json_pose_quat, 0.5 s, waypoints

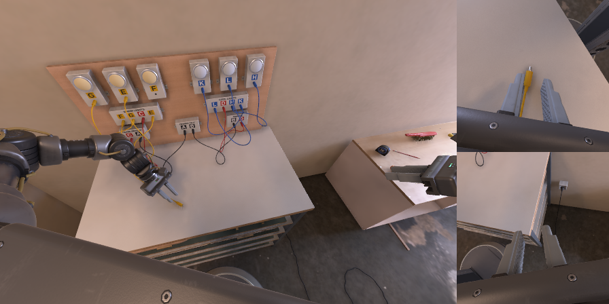R 489 -388 332, 44 48 -76, 74 -67 1, 25. L 390 314 72, -17 -55 -82, -96 28 0, 25. Base. Head 12 50. Camera 127 16 746, 63 14 -77, 21 -98 0
{"right": {"position": [0.489, -0.388, 0.332], "rotation": [0.139, -0.856, -0.382, -0.319], "gripper": 0.025}, "left": {"position": [0.390, 0.314, 0.072], "rotation": [0.243, 0.570, -0.764, 0.180], "gripper": 0.025}, "base": [0.000, 0.000, 0.000], "head": [0.215, 0.873]}

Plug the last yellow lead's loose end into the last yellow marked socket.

{"right": {"position": [0.488, -0.388, 0.333], "rotation": [0.139, -0.856, -0.382, -0.320]}, "left": {"position": [0.390, 0.303, 0.017], "rotation": [0.243, 0.566, -0.767, 0.179]}}
